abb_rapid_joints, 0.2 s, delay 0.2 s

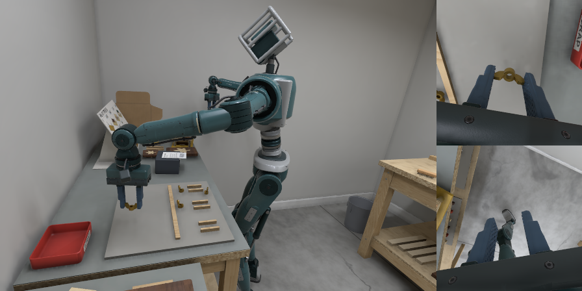R joints 68 76 -61 100 -94 100 47, 419 -432 199, -1 -2 -100, -42 -91 2, 34. L joints 57 89 -72 73 -86 76 90, 347 636 93, -1 0 -100, 96 27 -1, 38. Torso joints 472. Base. Camera -29 1160 498, 22 -92 -32, -96 -25 7
T_ROB_R: MoveAbsJ [68.4,76.0,-60.9,100.4,-94.4,99.6,47.3], vmax, fine, tool0;
T_ROB_R: g_MoveTo 34.3;
T_ROB_L: MoveAbsJ [57.0,88.5,-72.3,73.3,-86.3,75.9,90.1], vmax, fine, tool0;
T_ROB_L: g_MoveTo 38.0;
Set_torso [471.6];
Set_base [0.0,0.0,0.0];

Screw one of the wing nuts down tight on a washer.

T_ROB_L: MoveAbsJ [56.8,88.2,-69.6,95.9,-92.1,79.0,107.9], vmax, fine, tool0;
T_ROB_L: g_MoveTo 29.1;
